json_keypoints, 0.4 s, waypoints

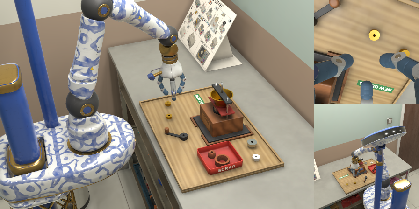R 416 113 137, 4 1 -100, 21 98 2, 40, tips 0 -28 147, 25 14 147, -24 14 147. Base. Camera -11 -1308 1115, 20 80 -57, 96 -28 -6
{"arm": {"points": [410.9, 111.4, 257.0, 409.7, 83.2, 136.5, 422.4, 142.4, 137.7], "thumb": [0.0, -28.5, 146.8], "index": [24.7, 13.8, 147.1], "middle": [-24.2, 14.1, 146.9]}, "base": [0.0, 0.0, 0.000]}

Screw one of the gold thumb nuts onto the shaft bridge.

{"arm": {"points": [387.4, 123.1, 163.7, 399.8, 94.8, 43.9, 395.0, 155.0, 44.4], "index": [24.5, 13.8, 147.2], "middle": [-24.4, 13.5, 146.9]}, "base": [0.1, 0.0, 0.000]}
